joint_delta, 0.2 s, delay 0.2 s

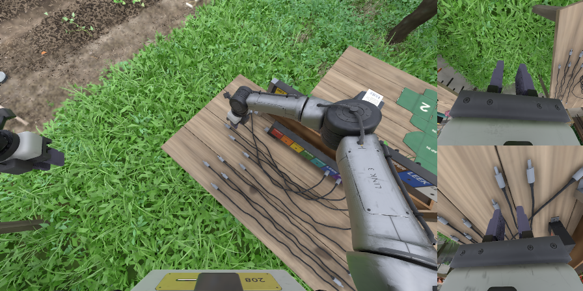R joints 80 17 -111 71 88 -65 15, 587 -86 87, 0 0 -100, 67 -74 0, 25. L joints 106 94 -100 129 93 -96 55, 330 450 333, 0 0 -100, 34 -94 0, 25. Torso joints 418. Base. Head 0 69. Camera 216 0 741, 36 0 -93, 0 -100 0

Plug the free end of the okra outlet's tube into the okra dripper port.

R472433492397516516416500 L502500502500503498500500 T498 B500500500 E500500
